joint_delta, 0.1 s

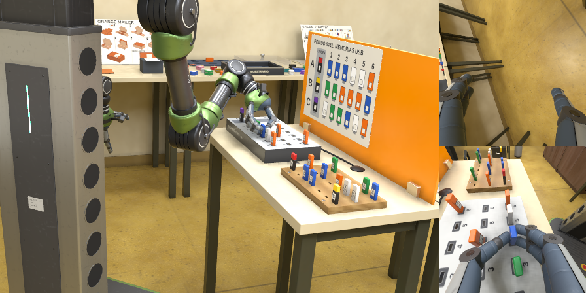R joints 2 15 104 118 110 2, 428 -385 830, -65 -40 -64, -59 80 9, 3, tips 0 -10 144, 12 10 146, -12 10 146. L joints 0 -8 119 0 -104 0, 510 221 700, 72 0 -69, -69 0 -72, 126, tips 0 75 145, 12 -74 147, -12 -74 147. Torso joints 457. Base. Camera -1029 -807 1263, 89 34 -31, 38 -93 5

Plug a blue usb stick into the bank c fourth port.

R500500501500500500499t500499500m500500500 L500499501500500500500 B500500500
